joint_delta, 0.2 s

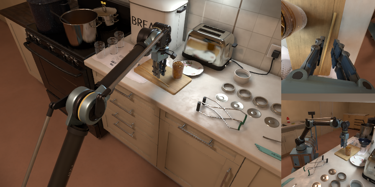R joints -52 42 83 0 90 -73, 794 691 73, 0 0 -100, -81 -58 0, 26. Camera 621 -323 858, 5 73 -68, 100 -8 -2

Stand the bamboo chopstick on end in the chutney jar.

R499495537502499507500
